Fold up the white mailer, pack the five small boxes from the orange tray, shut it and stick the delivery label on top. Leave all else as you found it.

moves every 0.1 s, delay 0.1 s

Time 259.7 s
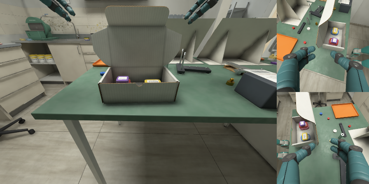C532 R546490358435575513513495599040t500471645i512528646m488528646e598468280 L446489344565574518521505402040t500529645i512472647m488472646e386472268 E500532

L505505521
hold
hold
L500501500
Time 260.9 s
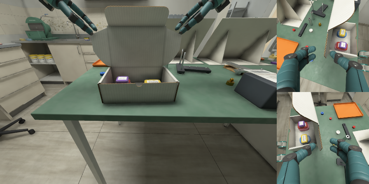C532 R538499356435574514514493599037t500472645i512526646m488527646e599475278 L457499353564575520521507403037t500527645i512473647m488473646e395476274 E500532

R494507499i500495500m500496500 L506507499t500495500i500505500m500504500
R495506499t500504500m500496500 L506505499i500505500m500504500
R495506499t500505500i500495500m500496500 L505506500t500495500i500505500m500504500
R495506499t500505500i500495500m500496500 L505507500t500495500i500505500m500504500
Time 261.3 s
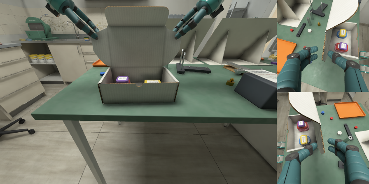C532 R535503355435574515513492599026t500477646i512520646m488521646e599477278 L461503353564575520521507403024t500521645i512480647m488479646e395479274 E500532

R495506499t500505500i500495500m500496500 L505506500i500505500m500504500
R497504500t500505500i500495500m500496500 Lt500495500i500505500m500504500
R499501500t500505500i500495500m500496500 L501501499t500495500i500505500m500504500
Rt500505500i500495500m500496500 Li500505500m500504500
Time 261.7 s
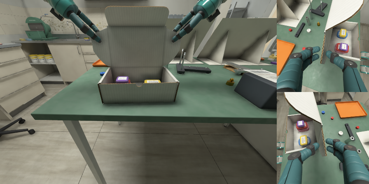C532 R533505355435574515514493599017t500482645i512515646m488517646e599479278 L463505353564574520521507403015t500516645i512485647m488483646e396480275 E500532

Rt500505500i500495500m500496500 Lt500495500i500505500m500504500
Rt500505500i500495500m500496500 Lt500495500i500505500m500504500
Rt500505500i500495500m500495500 Lt500495500i500505500m500504500
Rt500505500i500495500m500495500 Lt500501500i500505500m500504500
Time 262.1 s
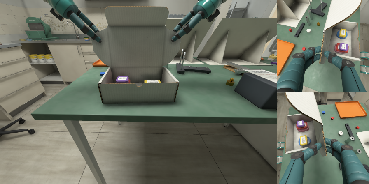C532 R533505355435574515514493599005t500489645i512509647m488512646e599479278 L463505352564575520521507403004t500511646i512491647m488487646e396480274 E500532

R500501500t500501500i500500499m500495500 Li500501500m500504501
Rt500500499i500500499m500495500 Li500500499m500505500
Rt500505498i500495498m500498499 Lm500505500
Rt500511495i500490497m500494497 Lt500495498i500505498m500502498
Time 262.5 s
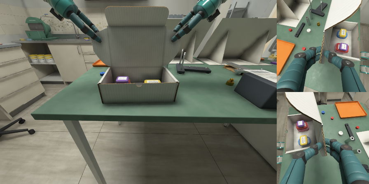C532 R533505355435574515514492599001t500490646i512509647m488508647e599479278 L463505352564574520521507403002t500512646i512492647m488492647e396480274 E500532

Rt500517493i500486495m500490495 Lt500489496i500510497m500506497
Rt500517492i500486494m500489494 Lt500484493i500514495m500509495
Lt500484492i500513494m500511494
Rt500515492 Li500513494m500511495
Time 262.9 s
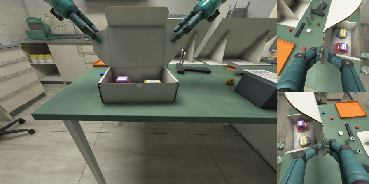C532 R533505355435574515514493599000t500492645i512507647m488508647e599479278 L463505352564575520521507403000t500510645i512494647m488493646e396480275 E500532

R500500500
Li500513494
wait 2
R499500497499506500500 L501499498499494500500
R498500494498513500500 L502499495498488501500
R497499492497516500500 L503499493497484501500
R496499492496517499500 L504499493497482500500
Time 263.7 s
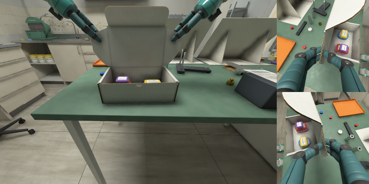C532 R533505354437575520523494597000t500493645i512507647m488508646e602479276 L463505351561575524530506405000t500509645i512494646m488493646e394480273 E500532

R495500492496518499500t500514493m500487494 L504499493497482500500
R495500492497518500500 L505499492497482500500
R494499491497517500500 L506499492497482500500
R494499491497517500500e507492497 L507499492497482500500
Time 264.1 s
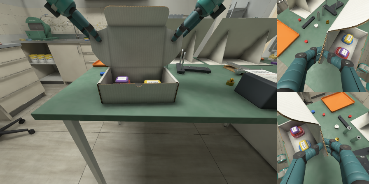C532 R532505351445577532548498588000t500493645i512506647m488509646e607478272 L464505349552577536555502416000t500508645i512495646m488492647e389478270 E500532

R493500491497518502500e506493497 L507499493497482499500t500487494m500514494
R492500491498518503500 L508500492498482497500
R491501491499517504500 L509500491500482496500
R490502490500517504500 L510501491501483496500
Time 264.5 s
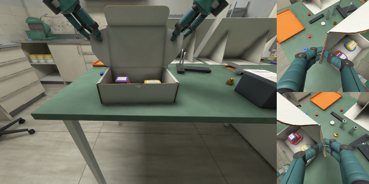C532 R531505348455578544570501571000t500493645i512507647m488509646e610476270 L465505346542578546575499434000t500508645i512495646m488492646e387476269 E500532

R490502490500517505500 L510502492501483496500e502501501
R490503491500517505500 L510502492501482495500
R491504491501517505500 L510503492502482495500i500513493m500511495
R491505490502517505500 L509504492503483495500
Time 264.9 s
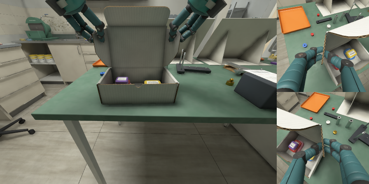C532 R529505345463575555587506550000t500493645i512507647m488508645e611477270 L468505342532575558590495457000t500509645i512495646m488493646e387477269 E500532

R490505490504516506500 L509504492505484494500
R490506491505515507500 L509504493506484493500
R490506492506515507500 L510505493507484493500e513526505
R491507492507515507500e487531502 L509505493508485494500e518537503
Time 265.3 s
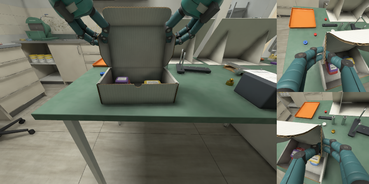C532 R526505341472568568596512527000t500492645i512507647m488507645e610482270 L471506339523568570597488480000t500509645i512495646m488494645e390483270 E500532

R492509490509511506500e487541497 L507508492510488496500e517542498
R494511488512508504500e490544490 L506510490513492497500t500485492i500513494m500509496e513542491
R495513486516505503500e492548482 L505512487516495498500e510546483
R496514485518502502500m500489496e493553474 L504513485518497499500e508550475
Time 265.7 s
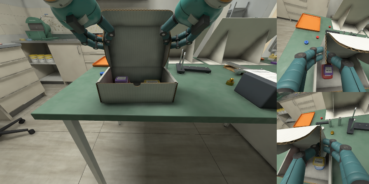C532 R524507337481555581598518511000t500492645i512507646m488507645e605496268 L473508335513555582598483496000t500509645i512495646m488494645e396499269 E500532

R497515486518500501500e494554466 L503515485519499501500e507551468
R497516487518500501500e493552460 L503516486519500501500e506549461
R498517488519499501500e492550453 L503517487519501501500e506546455
R498518488519498500500e492546448 L503518488519502502500e506542451
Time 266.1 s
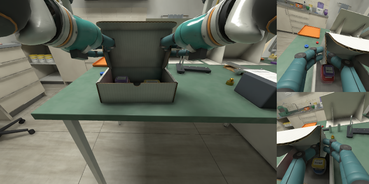C532 R524512331482530594598517513000t500492646i512507646m488507645e603518255 L473512329511530595598483494000t500509645i512495646m488494645e399519256 E500532

R499518489519498499500e489541445 L502518489518502503500e507538448
R499518491519498498500e486536444 L501518490518503503500m500508497e508533447
R499518491518497498500e483530447 L501519491518503503500e509526451
R499518492515497497500e482524453 L502518492516503504500e510520459
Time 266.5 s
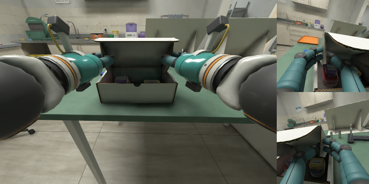C532 R524518327481507598598513518000t500492646i512507646m488507645e599536232 L473518325512507599599488489000t500509645i512494646m488494645e401536234 E500532

R498512495509498498500 L502512495509502503500e507511475
R498506498 Le503504491
hold
R498502500500499499500 L503502500500501501500
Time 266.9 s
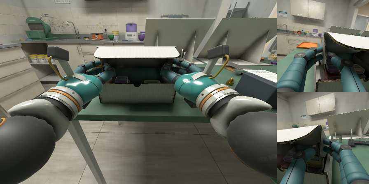C532 R525523324479490597597507522000t500492646i512507646m488507645e594542219 L473522323514490598599494485000t500509645i512494646m488494645e404541223 E500532

hold
hold
R498501499t500508496i500493497m500495498e496503496
R499501498500500500500t500499500i500499500m500499500e493504493 Li500515493m500507498
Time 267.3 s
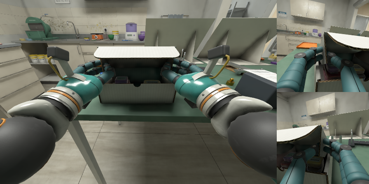C532 R525523324478490597597506522000t500492646i512507646m488507645e594542219 L473522322514489598599494485000t500509645i512494646m488494645e404541223 E500532

R499500497t500498500i500501500m500501500e493504492 L502502500
R499500497t500498500i500503500m500503500e494504491
R500500496t500497500i500503500m500504500e494504490
R500500492500500500500t500492500i500507499m500508500e493505487
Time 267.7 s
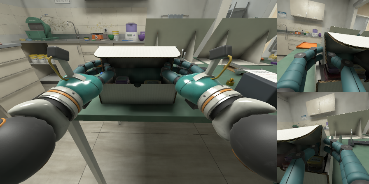C532 R525523323479490597597507522003t500489646i512510647m488509646e592544215 L473522322514489598599494485000t500509645i512494646m488494646e404541223 E500532

R502500483t500489500i500511499m500513500e490506474
R505500477i500511499m500513500e488507463
R515498481m500510499e493503463
R527500490i500502500m500502500e503498470
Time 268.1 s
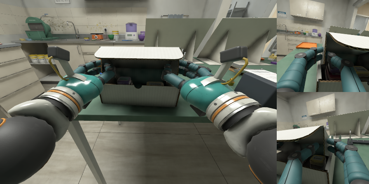C532 R526522316478490597597507522024t500480646i512520646m488522646e588546204 L474522322515490598599494484000t500509645i512495646m488493646e404541223 E500532

R535499503498500500500i500498500m500497500e516493488
R536498515493500500500t500501499m500495500e529488510
R529495528484501500500m500496500e546477546
R517493535475501498500
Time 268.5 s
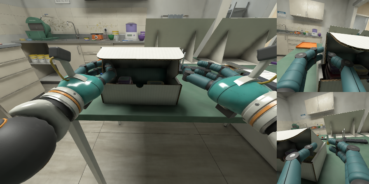C532 R538522315478493597597507522029t500476646i512522646m488524646e594544199 L474523322515490598599494484000t500510645i512496646m488494646e404541223 E500532

R510493531472501493500
R506491521472500488500
R503489512472499483500
R502487507473499480500
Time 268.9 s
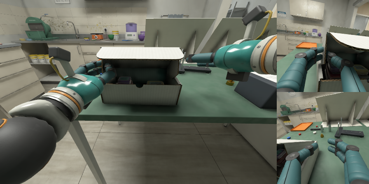C532 R545520328480528594598508518025t500479645i512521646m488521646e612527231 L474523322515490598599494485000t500510645i512496646m488494646e404541223 E500532

R501487504473499480500e493451565
R499486502474498480500t500495500i500505500m500505500e488449559
R496484500478490480500t500486500i500513500m500513500
R494483498482481481500t500480500i500520500m500519500
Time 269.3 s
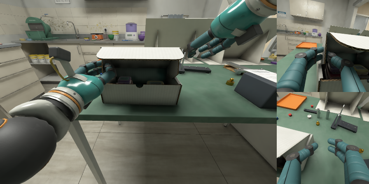C532 R545514330491566574597488522025t500479645i512521646m488521646e610506258 L474523322515490598599494485000t500510645i512496646m488494646e404541223 E500532

R491483496484475482500m500516500
R487482495486471482500i500510500e493457522
R484483494486470483500e495448520
R483484493486470484500e491448519
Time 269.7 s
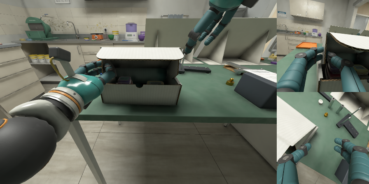C532 R541507328495587550574470560063t500459645i512539646m488539646e606489271 L474523322515490598599494485000t500510645i512496646m488494646e404541223 E500532

R479487492486471485500e482457519
R473488492487472487500e475462518
R462493492487474492500e468468519
R455499491487477495500e461477519
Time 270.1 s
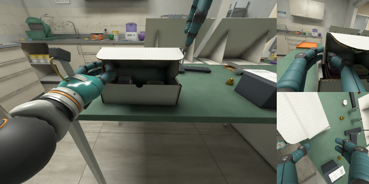C532 R531500324498596529533473590065t500458645i512540647m488540646e599469279 L474523322515490598599494485000t500510645i512496646m488494646e404541223 E500532

R457504492488480496500e459490517
R463505494490483497500e464492512
R474511496492490498500e475493507
R484513497495496499500e485498504
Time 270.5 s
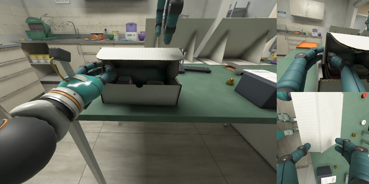C532 R513501320499599511501489599065t500458645i512540647m488540646e582462286 L474523322515490598599494485000t500510645i512496646m488494646e404541223 E500532

R490516499496499500500
R493519500496500501500
R494519501497500500500
R495517500497500500500
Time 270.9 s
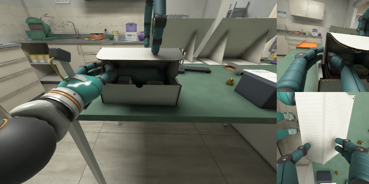C532 R508507319500600504497496600065t500458645i512540647m488540646e577463287 L474523323515490598599494485000t500510645i512496646m488493646e404541223 E500532

R497511500
hold
Lt500484492i500513494
Rt500500501
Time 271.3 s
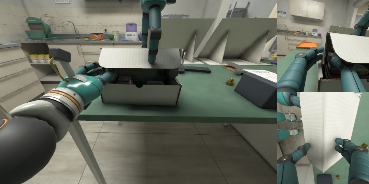C532 R506512319500600500497500600065t500458645i512541646m488540646e575466288 L474523322515490598599494485000t500509645i512496646m488493646e404541223 E500532

Lt500488494i500510496m500506498
L501500499t500496498i500503498m500502499e503503496
L501500497t500501500i500499500m500499500e505504492
L501499496t500502500i500498500m500498500e505505491
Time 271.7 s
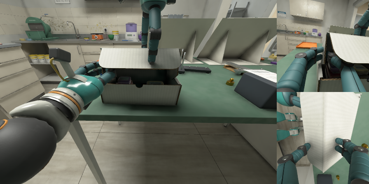C532 R506512319500600500497500600065t500458646i512541646m488540646e575466288 L474523322515490598599495485000t500510645i512495646m488493646e405541222 E500532

Rt500501500 L500499494t500503500i500497500m500497500e505505489
L499500486t500504500i500497500m500496500e506507479
L498499479t500510500i500487500m500489500e507507469
L490500478e503504464
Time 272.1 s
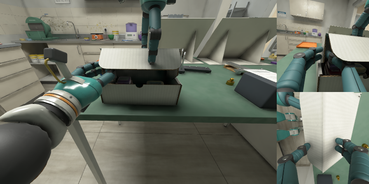C532 R506512319500600500497500600066t500457646i512541646m488540646e575466288 L474523319515490598599494484005t500513645i512492646m488490646e407544216 E500532

L480500482e497501464
L468500494e493498468
Rt500502499 L460499507498500500500e489495480
L465496519491500500500e473486513
